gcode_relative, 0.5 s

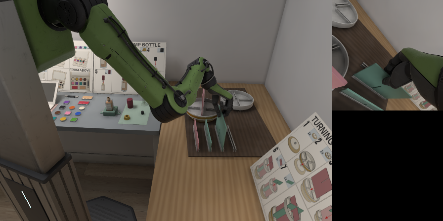R 399 -507 119, -25 -10 -96, 37 -93 0, 0, tips 15 40 125, 24 54 125, 7 54 126, -10 41 62. Base. Camera -426 -605 670, 77 32 -55, 39 -92 0

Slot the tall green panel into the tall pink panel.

G91 G1 X0.0 Y-0.2 Z10.0
M100 (ring) 0.0 1.0 -3.6
